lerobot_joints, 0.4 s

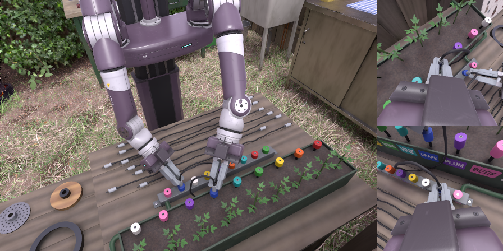R joints 8 37 83 41 -52 -34 18, 531 -153 73, 65 36 -67, 50 -87 2, 11. L joints -17 67 18 59 94 22 -121, 632 -71 141, 45 -53 -72, -77 -64 -1, 11. Torso joints 868. Base. Camera 920 -247 706, -66 25 -70, 42 91 -6
{"right_j1.pos": 7.8, "right_j2.pos": 37.5, "right_j3.pos": 83.3, "right_j4.pos": 40.9, "right_j5.pos": -51.7, "right_j6.pos": -34.4, "right_j7.pos": 18.2, "right_grip.pos": 12, "left_j1.pos": -16.7, "left_j2.pos": 66.6, "left_j3.pos": 17.9, "left_j4.pos": 58.6, "left_j5.pos": 94.4, "left_j6.pos": 22.3, "left_j7.pos": -120.6, "left_grip.pos": 12, "t1.pos": 868.3, "forward.pos": 0.0, "left.pos": 0.0, "turn_left.pos": 0.0}

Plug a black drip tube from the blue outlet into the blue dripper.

{"right_j1.pos": 7.2, "right_j2.pos": 41.4, "right_j3.pos": 80.3, "right_j4.pos": 40.1, "right_j5.pos": -53.3, "right_j6.pos": -32.3, "right_j7.pos": 20.5, "right_grip.pos": 0, "left_j1.pos": -16.9, "left_j2.pos": 71.2, "left_j3.pos": 13.7, "left_j4.pos": 58.0, "left_j5.pos": 88.2, "left_j6.pos": 21.6, "left_j7.pos": -114.2, "left_grip.pos": 0, "t1.pos": 865.8, "forward.pos": 0.2, "left.pos": 0.0, "turn_left.pos": 0.0}
